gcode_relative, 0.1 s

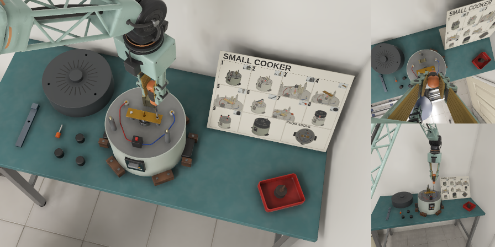R 724 -455 1117, 1 -2 -100, -40 -92 1, 31. Base. Camera 168 -679 2141, 43 10 -90, 24 -97 0

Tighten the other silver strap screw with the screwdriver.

G91 G1 X0.7 Y0.9 Z0.0 A0.0 B0.2 C-8.3 S0.4
